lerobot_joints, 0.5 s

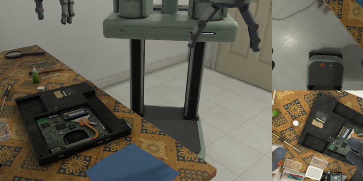R joints 21 113 112 0 -107 -87, 529 -355 282, 9 -3 -100, 41 91 1, 92, tips 0 -57 146, 12 52 147, -12 52 147. L joints -3 107 237 0 -107 93, 678 132 264, 0 0 -100, 0 -100 0, 126, tips 0 75 145, 12 -74 147, -12 -74 147. Torso joints 559. Camera 1325 -6 465, -88 -10 -47, -12 99 0
{"right_j1.pos": 21.2, "right_j2.pos": 112.9, "right_j3.pos": 112.0, "right_j4.pos": 0.3, "right_j5.pos": -107.5, "right_j6.pos": -87.1, "right_grip.pos": 73, "right_thumb_x.pos": 0.0, "right_thumb_y.pos": -57.4, "right_thumb_z.pos": 145.6, "right_index_x.pos": 11.5, "right_index_y.pos": 51.5, "right_index_z.pos": 146.7, "right_middle_x.pos": -11.5, "right_middle_y.pos": 51.5, "right_middle_z.pos": 146.7, "left_j1.pos": -3.5, "left_j2.pos": 106.9, "left_j3.pos": 237.0, "left_j4.pos": 0.0, "left_j5.pos": -106.8, "left_j6.pos": 93.5, "left_grip.pos": 100, "left_thumb_x.pos": 0.0, "left_thumb_y.pos": 75.2, "left_thumb_z.pos": 145.4, "left_index_x.pos": 11.5, "left_index_y.pos": -74.1, "left_index_z.pos": 146.5, "left_middle_x.pos": -11.5, "left_middle_y.pos": -74.1, "left_middle_z.pos": 146.5, "t1.pos": 558.6}

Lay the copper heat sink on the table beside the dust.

{"right_j1.pos": 12.4, "right_j2.pos": 108.0, "right_j3.pos": 117.4, "right_j4.pos": -1.0, "right_j5.pos": -93.6, "right_j6.pos": -41.2, "right_grip.pos": 44, "right_thumb_x.pos": 0.0, "right_thumb_y.pos": -42.1, "right_thumb_z.pos": 145.6, "right_index_x.pos": 11.5, "right_index_y.pos": 28.8, "right_index_z.pos": 146.6, "right_middle_x.pos": -11.5, "right_middle_y.pos": 28.8, "right_middle_z.pos": 146.6, "left_j1.pos": -3.5, "left_j2.pos": 106.9, "left_j3.pos": 237.0, "left_j4.pos": 0.0, "left_j5.pos": -106.8, "left_j6.pos": 93.5, "left_grip.pos": 100, "left_thumb_x.pos": 0.0, "left_thumb_y.pos": 75.2, "left_thumb_z.pos": 145.4, "left_index_x.pos": 11.5, "left_index_y.pos": -74.1, "left_index_z.pos": 146.5, "left_middle_x.pos": -11.5, "left_middle_y.pos": -74.1, "left_middle_z.pos": 146.5, "t1.pos": 558.6}
